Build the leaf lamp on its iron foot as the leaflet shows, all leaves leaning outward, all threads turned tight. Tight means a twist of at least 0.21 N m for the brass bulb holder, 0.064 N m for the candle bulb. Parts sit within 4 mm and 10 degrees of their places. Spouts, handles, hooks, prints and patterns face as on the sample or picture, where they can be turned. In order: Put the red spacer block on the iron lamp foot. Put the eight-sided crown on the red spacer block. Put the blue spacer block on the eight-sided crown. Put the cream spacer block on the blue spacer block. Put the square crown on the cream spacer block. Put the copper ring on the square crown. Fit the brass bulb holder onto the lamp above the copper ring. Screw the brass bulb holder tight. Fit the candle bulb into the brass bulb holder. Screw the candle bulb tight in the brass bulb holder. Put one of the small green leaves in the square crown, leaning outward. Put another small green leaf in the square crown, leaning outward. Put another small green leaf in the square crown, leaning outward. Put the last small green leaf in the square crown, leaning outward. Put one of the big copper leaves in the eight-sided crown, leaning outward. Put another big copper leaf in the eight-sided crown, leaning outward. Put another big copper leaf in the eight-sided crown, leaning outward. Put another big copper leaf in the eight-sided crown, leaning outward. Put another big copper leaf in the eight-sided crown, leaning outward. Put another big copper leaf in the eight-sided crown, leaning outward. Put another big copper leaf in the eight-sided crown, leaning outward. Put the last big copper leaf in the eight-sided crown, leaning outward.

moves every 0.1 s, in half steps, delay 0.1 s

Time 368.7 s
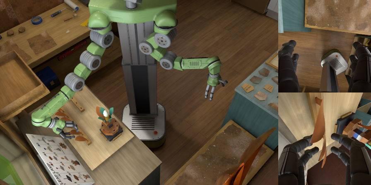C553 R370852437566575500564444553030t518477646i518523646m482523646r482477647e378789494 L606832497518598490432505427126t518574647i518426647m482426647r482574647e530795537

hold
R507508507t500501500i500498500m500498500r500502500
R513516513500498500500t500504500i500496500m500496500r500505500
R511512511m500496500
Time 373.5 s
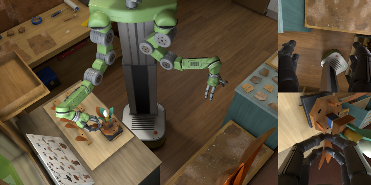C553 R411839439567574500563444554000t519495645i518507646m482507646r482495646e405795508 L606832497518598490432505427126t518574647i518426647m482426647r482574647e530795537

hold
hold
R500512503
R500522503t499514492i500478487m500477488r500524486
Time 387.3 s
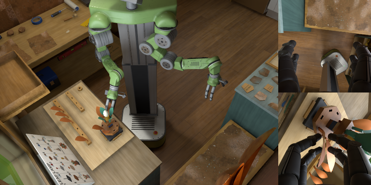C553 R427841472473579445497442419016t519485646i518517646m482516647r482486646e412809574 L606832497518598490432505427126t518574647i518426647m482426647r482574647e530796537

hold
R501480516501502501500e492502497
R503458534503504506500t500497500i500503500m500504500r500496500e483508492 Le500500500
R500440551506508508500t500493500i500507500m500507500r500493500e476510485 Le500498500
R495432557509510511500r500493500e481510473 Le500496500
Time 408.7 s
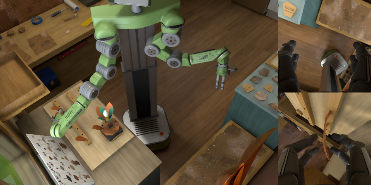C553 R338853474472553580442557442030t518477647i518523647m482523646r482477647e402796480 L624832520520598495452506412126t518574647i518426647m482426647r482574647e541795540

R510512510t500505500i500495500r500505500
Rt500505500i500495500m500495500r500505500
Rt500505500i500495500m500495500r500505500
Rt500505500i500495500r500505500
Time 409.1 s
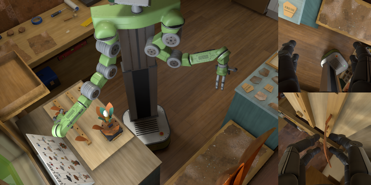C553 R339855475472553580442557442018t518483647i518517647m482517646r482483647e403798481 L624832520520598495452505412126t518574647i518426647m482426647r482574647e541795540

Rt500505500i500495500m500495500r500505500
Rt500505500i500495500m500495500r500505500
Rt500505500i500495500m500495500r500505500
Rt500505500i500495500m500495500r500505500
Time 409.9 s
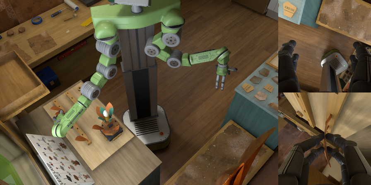C553 R339855475472553580442557442001t518493647i518509648m482509647r482492647e403798481 L624832520520598495452505412126t518574647i518426647m482426647r482574647e541795540

Rt500522487i500468480m500469481r500530481
R500496503i500469481m500470482
R500482500m500471482
R500466500
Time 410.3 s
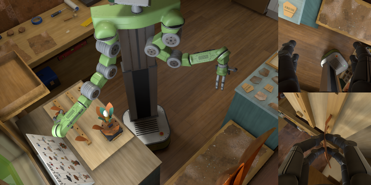C553 R339855475472553580442557442000t519494646i518507646m482507646r482494645e403798481 L624832520520598495452506412126t518574647i518426647m482426647r482574647e541795540

R500460497500498500500i500470482r500528483
R501462496500494500500
R508460489500488500500
R517454480503480500500
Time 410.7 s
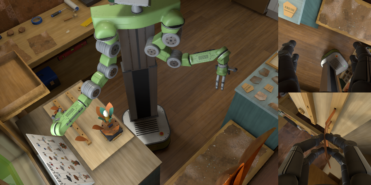C553 R339848474470553580444557441000t519494646i518507646m482507645r482494645e405796482 L624832520520598495452506412126t518574647i518426647m482426647r482574647e541795540

R534442466504472499500
R548434455503466497500
R561430447503462497500
R565434446504462499500
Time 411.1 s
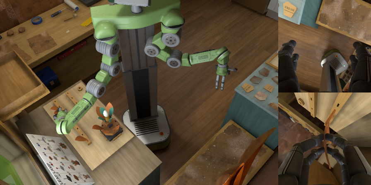C553 R345837467456552573456559432000t519494646i518507646m482507645r482494645e414797486 L624832520520598495452506412126t518574647i518426647m482426647r482574647e541795540

R566438447504462499500
R566442447504462499500
R570444446504462499500
R576448446506464500500e541500507
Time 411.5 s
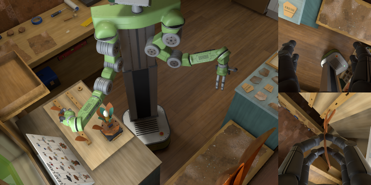C553 R358824455438551560477561424000t519494646i518507646m482507645r482494645e424796489 L624832520520598495452506412126t518574647i518426647m482426647r482574647e541795540

R582452449504464501500e540500508
R585458451504464501500e538500510
R589462456504464501500e537498511
R592468459506464503500
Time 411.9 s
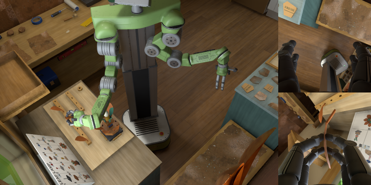C553 R374814443424549543498563422000t519494646i518507646m482507645r482494645e433796492 L624832520520598495452506412126t518574647i518426647m482426647r482574647e541795540

R595474461506462503500
R597480464504462501500
R602486468504462501500
R605490471504462501500
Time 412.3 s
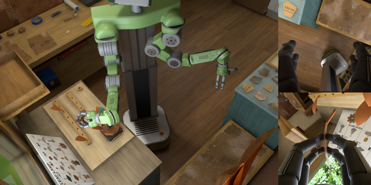C553 R394809434415547522517566427000t519494646i518507646m482507645r482494645e440797495 L624832520520598495452506412126t518574647i518426647m482426647r482574647e541795540

R606496475504462501500
R606502481503460500500
R603506490503460497500
R600510495503462497500
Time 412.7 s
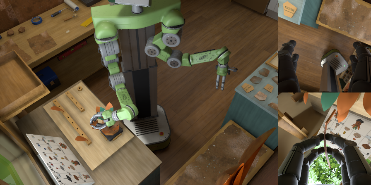C553 R415807428411546499536568436000t519494646i518507646m482507645r482494645e446797499 L624832520520598495452506412126t518574647i518426647m482426647r482574647e541795540

R592516504503462497500
R585520514501462496500
R578522529501460493500
R568524545501462493500
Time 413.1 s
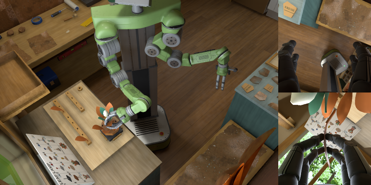C553 R436810428415547476553568450000t519494646i518507646m482507645r482494645e448799506 L625832520520598495452505412126t518574647i518426647m482426647r482574647e541795540

R553526558501462493500
R537528562501462493500
R522532564499462493500
R510536561497462492500
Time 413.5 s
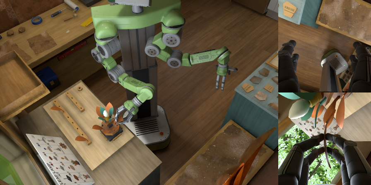C553 R448815437428551454568566467000t519494646i518507646m482507645r482494645e441801520 L625832520520598495452505412126t518574647i518426647m482426647r482574647e541795540

R503544554497462492500
R497552545496464490500
R489558537496464490500
R480556528494466489500
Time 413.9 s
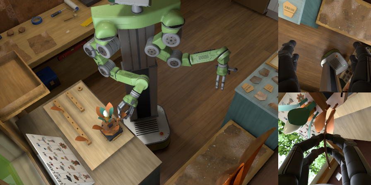C553 R450824448446553435578561485000t519494646i518507646m482507645r482494645e423802533 L624832520520598495452505412126t518574647i518426647m482426647r482574647e541795540

R473546519494472492500
R475534511496480493500
R483518506497490497500
R494506503499496499500
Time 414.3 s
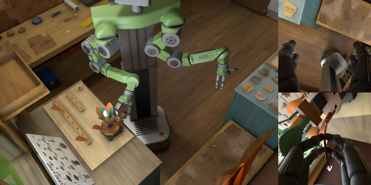C553 R446833452464554424583556500000t519494646i518507646m482507645r482494645e407803545 L624832520520598495452505412126t518574647i518426647m482426647r482574647e541795540

hold
R501500499
hold
R499504499500504503500
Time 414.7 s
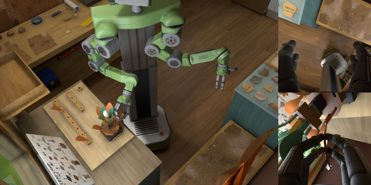C553 R446834452465553423583555501000t519494646i518507646m482507645r482494645e406803546 L624832520520598495452505412126t518574647i518426647m482426647r482574647e541795540

R499510499500506503500
R500510497500506503500
R500510500
R500510500
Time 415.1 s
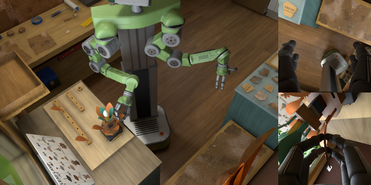C553 R446836452462553424582557498000t519494646i518507646m482507645r482494645e407804545 L624832520520598495452505412126t518574647i518426647m482426647r482574647e541795540

R499512501
hold
hold
R500500500
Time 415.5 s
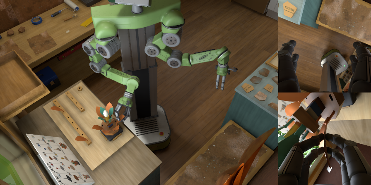C553 R446838452462553424582557498000t519494646i518507646m482507645r482494645e408805545 L624832520520598495452505412126t518574647i518426647m482426647r482574647e541795540

hold
Ri500470481r500527484
R499500501
R499508501
R497516500
R499520499e501514501 Le500498500
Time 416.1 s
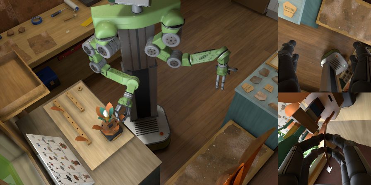C553 R446839452462553424582557498000t519494646i518507646m482507645r482494645e408805545 L624832520520598495452505412126t518574647i518426647m482426647r482574647e541795540

R500516500t500516491i500476487m500478488r500521489e501516501 Le500496500
R500508500t500506498i500491497m500492497r500508497e500514500 Le500496500
Rt500499500i500501500m500501500r500499500e499508501 Le500496500
Rt500499500i500501500m500501500r500499500
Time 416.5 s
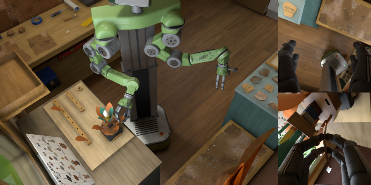C553 R446842451462553424582557498000t519493646i518508646m482508646r482493646e408807545 L624832520520598495452505412126t518574647i518426647m482426647r482574647e541794540

Rt500499499i500502499m500501499r500499499
Rt500498499i500502499m500502499r500498499
Rt500494500i500505500m500505500r500494500
Rt500493500i500506500m500507500r500493500
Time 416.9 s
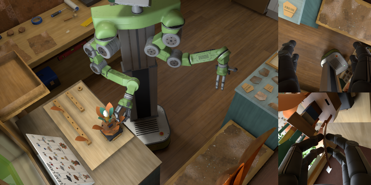C553 R446842451462553424582557498004t519491646i518511646m482510645r482491645e408808545 L624832520520598495452505412126t518574647i518426647m482426647r482574647e541794540

Ri500505501m500505501r500494501
Rr500497501
Rt500499501
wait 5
R499502499
hold
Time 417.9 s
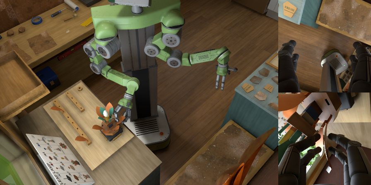C553 R446842451462553424582557498016t519484647i518516647m482516646r482484647e408808545 L624832520520598495452505412126t518574647i518426647m482426647r482574647e541794540

hold
hold
R504492496504500499500
R511482489508502497500e525514491 Le500498500
R522468474516504496500e552524479
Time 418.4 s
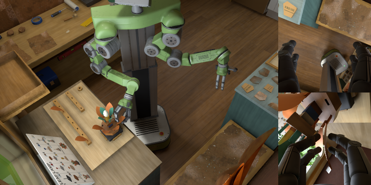C553 R446842451462554425582557499016t519484647i518516647m482516646r482484647e409808545 L624832520520598495452505412126t518574647i518426647m482426647r482574647e541794540

R531458460523506494500t500498500i500503500m500502500r500497500e579526460
R535446436528506494500t500493500i500507500m500507500r500493500e606520433 Le503506500
R531440415532506493500e621512403
R516440401535506490500e614492382 Le500504500
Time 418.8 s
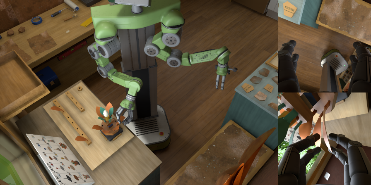C553 R451834443462565435584553504021t519481647i518518647m482518646r482482647e423813537 L624832520520598495452505412126t518574647i518426647m482426647r482574647e541794540

R498444397537506486500
R471456398534502480500
R444472406531498477500
R418486424525494472500
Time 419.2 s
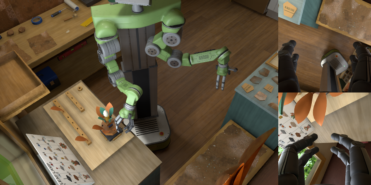C553 R452824423467583455589543513030t519477647i518523647m482523647r482477647e443808512 L625832520520598495452505412126t518574647i518426647m482426647r482574647e541795540

R399496443518492467500
R387504467513490465500
R383510485507488465500
R381516498504488465500
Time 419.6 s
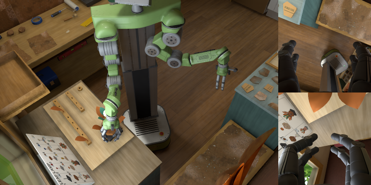C553 R433823410488594467595521523030t519477647i518523647m482523647r482477647e438802497 L624832520520598495452505412126t518574647i518426647m482426647r482574647e541795540

R381518503503488466500
R381520506503486466500
R383522510500486466500
R383526513500486466500
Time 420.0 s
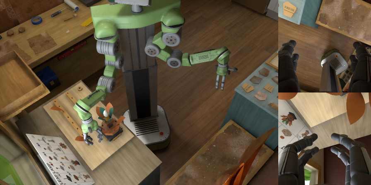C553 R410826410514594471594496533030t519477647i518523647m482523647r482477647e426799493 L624832520520598495452505412126t518574647i518426647m482426647r482574647e541795540

R386530516500488466500
R391534519501488465500
R401536523501486465500e409474469
R421536526500486466500
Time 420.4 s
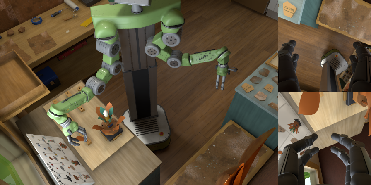C553 R387832412541587474587472541030t519477647i518523647m482523647r482477647e409794488 L624832520520598495452505412126t518574647i518426647m482426647r482574647e541795540

R444538529500488469500
R468536530500490472500
R489538528501492476500
R510544530500494480500
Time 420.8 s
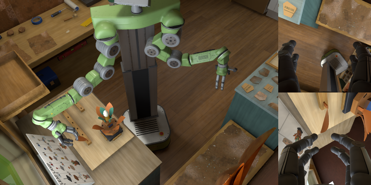C553 R375840418563575479573452549030t519477647i518523647m482523647r482477647e393789483 L624832520520598495452505412126t518574647i518426647m482426647r482574647e541795540

R524550532499494484500
R528550531499496490500
R524540524
R516522515
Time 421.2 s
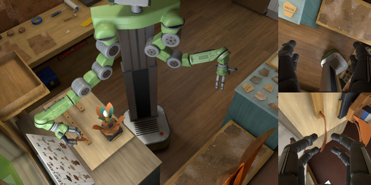C553 R378850424572566482564444552030t519477647i518523647m482523647r482477647e391792484 L624832520520598495452505412126t518574647i518426647m482426647r482574647e541795540

hold
hold
R501498501
hold
hold
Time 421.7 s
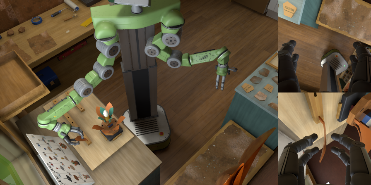C553 R380853425572567482565444552030t519477647i518523647m482523647r482477647e392794485 L624832520520598495452506412126t518574647i518426647m482426647r482574647e541795540

R503498503
hold
R503496503
hold
hold
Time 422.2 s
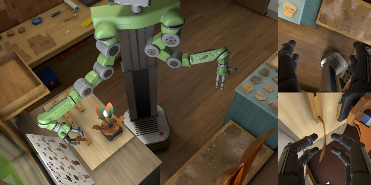C553 R380853425572567482565444552030t519477647i518523647m482523647r482477647e393794485 L624832520520598495452506412126t518574647i518426647m482426647r482574647e541795540

hold
R506508508t500506500i500495500m500495500r500505500
R510514513
R511512511t500506500i500495500m500495500r500505500
Rt500506500i500495500m500495500r500505500
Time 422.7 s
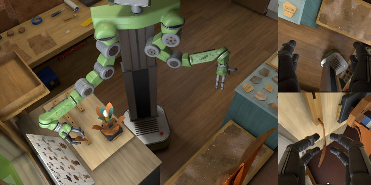C553 R382855426572567482565444552021t519482647i518519647m482519647r482481647e394796486 L624832520520598495452506412126t518574647i518426647m482426647r482574647e541795540

Rt500506500i500495500m500495500r500505500
Rt500506500i500495500m500495500r500505500
Rt500506500i500495500m500495500r500505500
Rt500506500i500495500m500495500r500505500
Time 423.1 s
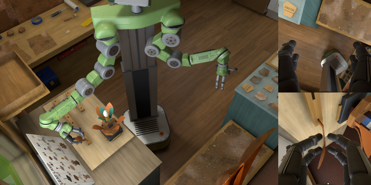C553 R382855427572567482565444552009t519489647i518514647m482514647r482486647e394796487 L624832520520598495452506412126t518574647i518426647m482426647r482574647e541795540

Rt500506500i500495500m500495500r500505500
R500496503i500494500m500495500r500505500
R500478503t500501499i500499500m500495500r500506500
R499458501t500506497i500493497m500494497r500506497
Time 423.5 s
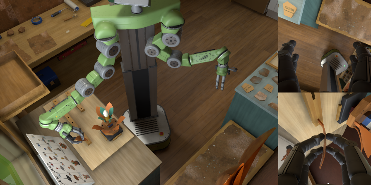C553 R382854427572567482565444552001t519493648i518510648m482509647r482492647e394796487 L624832520520598495452506412126t518574647i518426647m482426647r482574647e541795540

R501442501t500515492i500481490m500483491r500517491
R506432508500502500500t500522488i500471483m500473483r500527483
R514422523501510501500t500523486i500468480m500470481r500529481
R523420537503520503500t500522487m500471482r500528482
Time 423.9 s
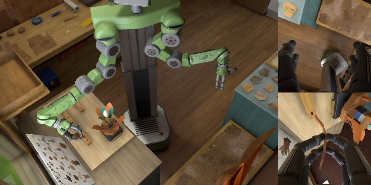C553 R382843427572567481566445551000t519496646i518509647m482507646r482494646e395791488 L624832520520598495452506412126t518574647i518426647m482426647r482574647e541795540

R530434547503528503500
R533452549503534503500
R533468549501538501500i500468480m500472483
R533478547499540501500e578530572 Le500498500
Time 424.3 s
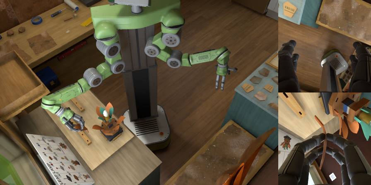C553 R387831435563570467577446535000t519496646i518509647m482507645r482494645e407788500 L624832520520598495452506412126t518574647i518426647m482426647r482574647e541795540

R533486547500540500500
R534492545499538499500
R537498545497538497500
R540506545497538497500
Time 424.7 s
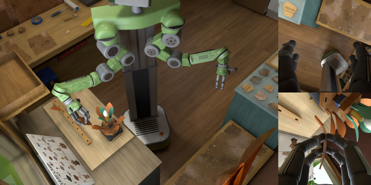C553 R394828444551570450584448512000t519496646i518509646m482507645r482494645e424793514 L624832520520598495452506412126t518574647i518426647m482426647r482574647e541795540

R545512545497538497500
R548520542496532496500
R545528531497520497500t499516492i500475486m500479489r500520489
R537528517t499515492i500476487m500480490r500519490
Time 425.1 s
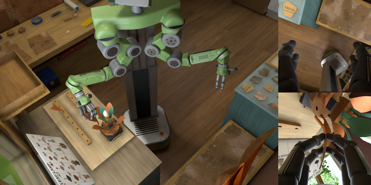C553 R403831452538568437584446492000t519496646i518509647m482507645r482494645e444796526 L624832520520598495452505412126t518574647i518426647m482426647r482574647e541795540

R521520507
hold
hold
hold
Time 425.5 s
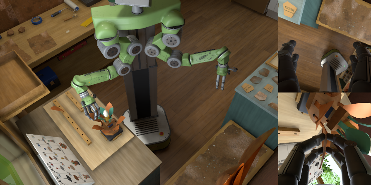C553 R407834454537568437584446491000t519496646i518509647m482507646r482494646e451797530 L624832520520598495452505412126t518574647i518426647m482426647r482574647e541795540

hold
hold
R500500500
hold
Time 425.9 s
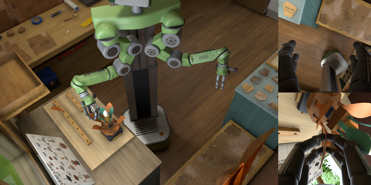C553 R407834454537568437584446491000t519496646i518509647m482507646r482494646e450797530 L624832520520598495452505412126t518574647i518426647m482426647r482574647e541795540

R497502500
hold
R499500501
hold
